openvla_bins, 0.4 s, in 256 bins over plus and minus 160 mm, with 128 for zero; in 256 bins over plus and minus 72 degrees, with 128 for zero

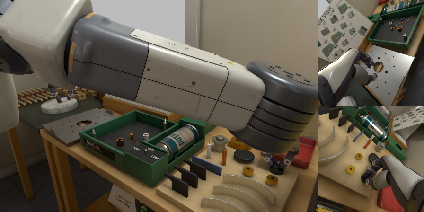R 318 151 604, 3 94 34, -75 -20 63, 11, tips 15 30 125, 24 59 125, 7 54 126, -10 40 66, -22 39 60. L -375 -36 878, 4 94 34, -97 12 -22, 24, tips 15 -27 124, 24 -66 125, 7 -67 125, -10 -40 66, -21 -39 59. Base. Camera 1186, -3 -94 -34

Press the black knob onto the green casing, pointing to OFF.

128 128 128 128 128 128 0 130 145 122 127 119 125 127 119 124 128 128 124 129 129 125 128 128 128 128 128 128 64 128 128 128 128 128 128 128 128 128 128 128 128 128 128 128 128 128 128
